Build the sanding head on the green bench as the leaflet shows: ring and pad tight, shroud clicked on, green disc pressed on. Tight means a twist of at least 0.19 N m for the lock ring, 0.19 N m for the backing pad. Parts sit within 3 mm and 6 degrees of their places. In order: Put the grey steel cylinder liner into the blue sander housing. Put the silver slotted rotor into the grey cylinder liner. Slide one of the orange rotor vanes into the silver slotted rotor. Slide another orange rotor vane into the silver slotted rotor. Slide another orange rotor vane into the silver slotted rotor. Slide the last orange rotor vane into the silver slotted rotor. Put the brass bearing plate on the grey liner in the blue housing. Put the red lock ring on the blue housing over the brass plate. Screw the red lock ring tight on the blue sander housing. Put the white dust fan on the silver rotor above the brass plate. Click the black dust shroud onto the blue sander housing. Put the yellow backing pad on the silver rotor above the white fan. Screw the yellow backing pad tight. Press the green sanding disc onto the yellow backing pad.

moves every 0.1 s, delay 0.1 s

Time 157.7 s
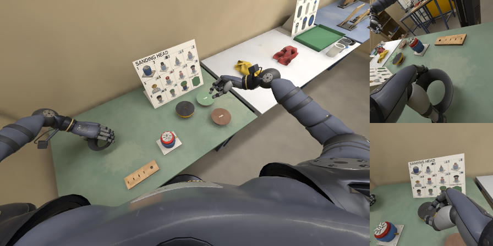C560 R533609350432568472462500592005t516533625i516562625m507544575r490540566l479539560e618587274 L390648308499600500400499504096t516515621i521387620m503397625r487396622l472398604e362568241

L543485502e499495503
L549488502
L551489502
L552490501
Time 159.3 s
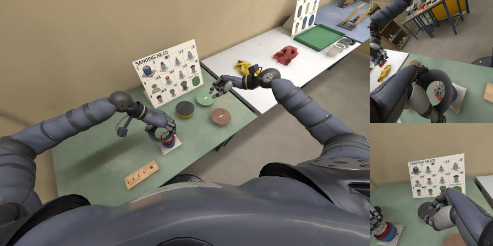C561 R533609350432568472462500592005t516533625i516562625m507544575r490540566l479539560e618586274 L472629310499600500400499504096t515516620i521388621m503397625r488397622l472398604e381581273

L504509499m502513502
L500507499
hold
hold
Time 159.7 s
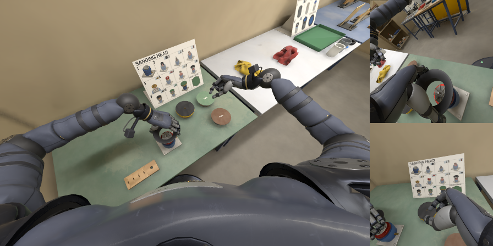C560 R533609350432568472462500592005t516533625i516562625m507544575r490540566l479539560e618586274 L475631310499600500400499504096t515516620i521388621m504397625r488397621l472398604e383584275

hold
L500504501497500499500i498516504r500507502e501498503
L499508501493500499500
L499508501493500500500
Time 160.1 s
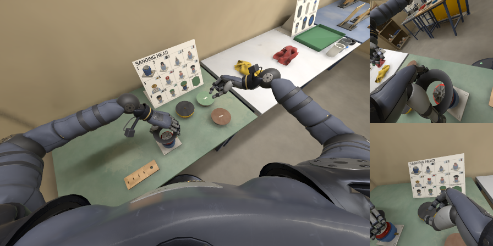C560 R533609350432568472462500592005t516533625i516562625m507544575r490540566l479539560e618586274 L475633310500600497400500504096t515516620i521389621m504397625r488398622l472398604e383583275

L500507500495500500500
L500511500497500500500t498482503i498514504r501506501
L499516500
L500515500
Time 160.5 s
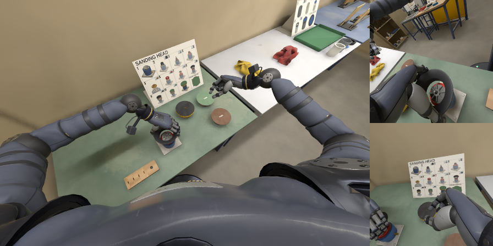C561 R533609350432568472462500592005t516533625i516562625m507544575r490540566l479539560e618586274 L475637310500599490400500504096t516516620i521389621m504397625r487398622l472398604e385585276

L500511500
L500509500
L500509500
L500509499
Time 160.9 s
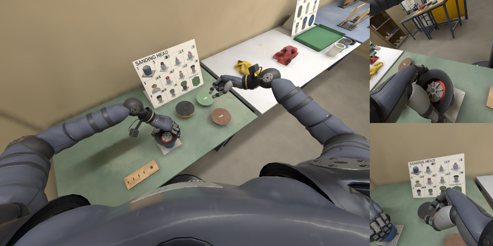C561 R533609350432568472462500592005t516533625i516562625m507544575r490540566l479539560e618586274 L475642310500599490400500504096t516516620i521389621m504397625r488398622l472398604e386587275

L500508499
L500508500
L500508500
hold
